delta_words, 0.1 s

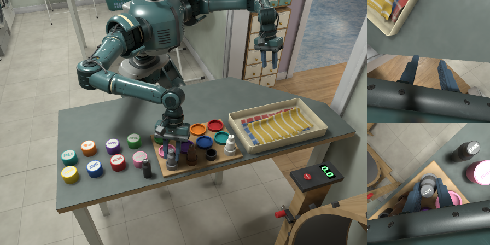R -59 756 668, -7 95 -30, -98 -1 20, 29. L 357 678 1114, 18 97 -17, -70 25 67, 39. Base. Camera 822, -2 67 74, 100 2 0

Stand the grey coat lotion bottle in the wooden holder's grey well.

R right 1 down 5 away 1 tipaway 0 close 5 L right 0 B500500500
